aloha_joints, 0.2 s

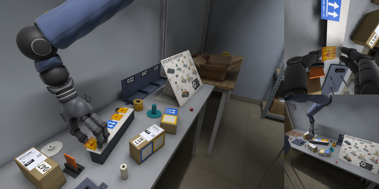R joints 82 6 -118 62 -71 23 -32, 782 9 76, -34 2 -94, -94 3 34, 52, tips 0 -38 177, 15 37 178, -15 36 178. Torso joints 911. Base. Camera 487 318 458, 28 -85 -45, -95 -30 -3
[1.433, 0.109, -2.056, 1.075, -1.239, 0.408, -0.550, 0.34, 0.000, -0.038, 0.177, 0.015, 0.037, 0.178, -0.015, 0.036, 0.178, 0.911, 0.000, 0.000, 0.000]

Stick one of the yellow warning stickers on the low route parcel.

[1.434, 0.106, -2.058, 1.067, -1.241, 0.412, -0.556, 0.28, 0.000, -0.033, 0.177, 0.015, 0.032, 0.178, -0.015, 0.030, 0.178, 0.911, 0.000, 0.000, 0.000]
